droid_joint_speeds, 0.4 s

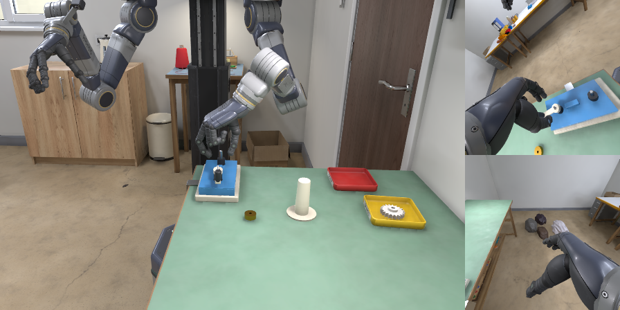R joints 49 37 -25 116 41 -96 36, 498 -276 279, 27 49 -83, 92 -39 7, 96, tips 15 -12 123, 21 106 124, 4 106 125, -13 107 122, -28 104 102. L joints 24 46 -35 74 60 -94 -59, 534 118 123, 0 0 -100, -18 98 0, 39, tips 15 -20 124, 23 -74 125, 7 -74 125, -10 -41 65, -21 -39 59. Torso joints 603. Base. Camera 1362 220 459, -92 -8 -38, -9 100 1

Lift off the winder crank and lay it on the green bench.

[0.00, 0.00, 0.00, 0.00, 0.00, 0.00, 0.00, 0.00, 0.000, 0.000, 0.000, 0.000, 0.000, 0.000, 0.000, 0.000, 0.000, 0.000, 0.000, 0.000, 0.000, 0.000, 0.000, 0.00, -0.09, -0.04, -0.05, -0.02, 0.06, -0.18, 0.59, 0.000, 0.000, 0.000, 0.000, 0.000, 0.000, 0.000, 0.000, 0.000, 0.000, 0.000, 0.000, 0.000, 0.000, 0.000, 0.000, 0.000, 0.000, 0.000]
